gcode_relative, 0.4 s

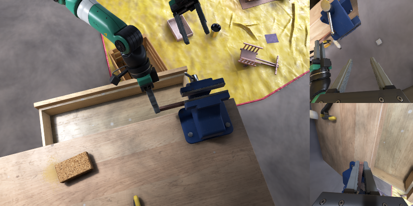R 428 40 246, 59 14 -79, -80 0 -60, 12. L 288 199 393, 100 0 0, 0 88 48, 52. Base. Camera 663 -9 1010, -31 6 -95, 25 97 -2

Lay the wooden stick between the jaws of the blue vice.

T1 G91 G1 X-0.8 Y51.0 Z-3.8 A-0.2 B7.4 C0.2 S0.0
